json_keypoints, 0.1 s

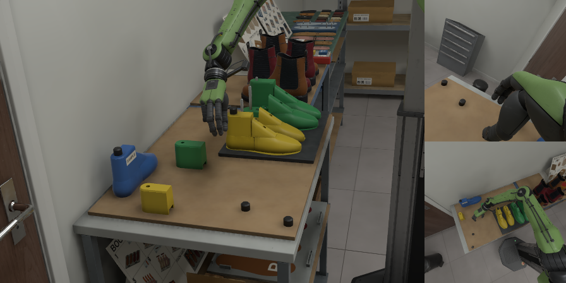R 380 -535 182, 22 19 -96, 96 13 24, 55, tips 15 12 125, 23 82 126, 6 82 126, -10 40 66. Base. Camera 1589 51 746, -81 -42 -41, -43 90 -7
{"arm": {"points": [353.7, -558.5, 297.3, 343.6, -540.5, 173.3, 415.5, -530.4, 191.5], "thumb": [14.5, 11.7, 124.6], "index": [23.5, 81.5, 125.5], "middle": [6.4, 81.6, 125.6], "ring": [-9.7, 40.0, 65.7]}, "base": [0.0, 0.0, 0.000]}

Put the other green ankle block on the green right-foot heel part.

{"arm": {"points": [351.0, -559.2, 297.9, 341.3, -541.0, 173.9, 413.0, -531.0, 192.3], "thumb": [14.5, 12.0, 124.6], "index": [23.4, 81.1, 125.5], "middle": [6.3, 81.0, 125.5], "ring": [-9.8, 40.0, 65.8]}, "base": [-0.3, 0.0, -0.031]}
